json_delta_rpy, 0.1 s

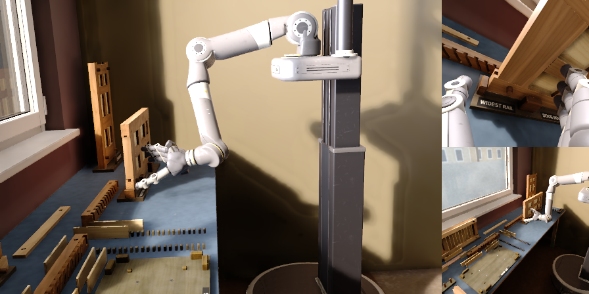R 670 87 114, 95 -23 -23, -10 -88 47, 150, tips 0 -88 177, 30 84 180, 0 85 179, -30 85 178. Base. Camera 423 1704 529, -2 -98 -21, -100 3 -4

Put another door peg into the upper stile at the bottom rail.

{"arm": {"position": {"x": -3.3, "y": -9.5, "z": 3.6}, "rotation": {"roll": -1.9, "pitch": 2.1, "yaw": -0.4}, "grip": 0.87, "thumb": {"thumb_x": 0.0, "thumb_y": 1.7, "thumb_z": 0.1}, "index": {"index_x": 0.0, "index_y": -2.7, "index_z": -0.1}, "middle": {"middle_x": 0.0, "middle_y": -3.2, "middle_z": -0.2}, "ring": {"ring_x": 0.0, "ring_y": -3.2, "ring_z": -0.2}}}
